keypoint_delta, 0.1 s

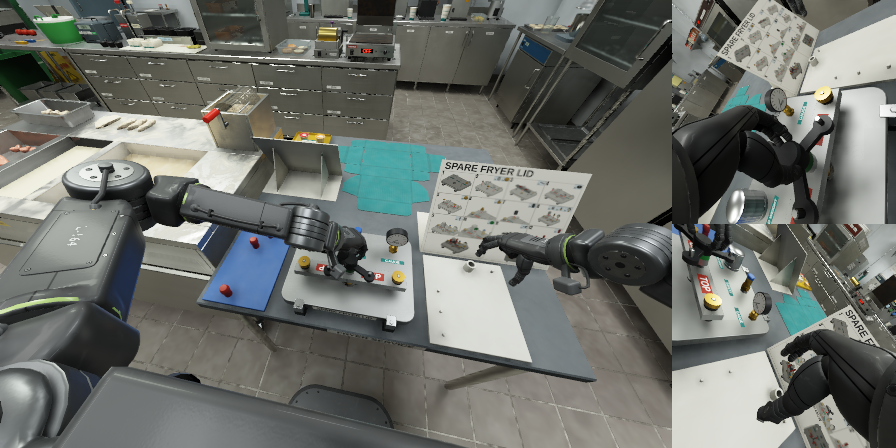R 355 435 252, 0 100 0, -42 0 91, 70, tips 13 -2 105, 20 80 106, 5 81 105, -8 33 56, -18 33 50. L 35 474 294, 0 100 0, -79 0 -61, 32, tips 12 -17 104, 21 -62 106, 5 -63 106, -9 -36 47, -18 -35 43. Base. Camera 1437, 0 76 65, 100 0 0

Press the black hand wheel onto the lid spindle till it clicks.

R500500500502501495499501504t500500500i500500500m500500500r500500500l500500500 L485481510497501497504501502t500502499i500499499m500498499r500501500l500500500 B500500500
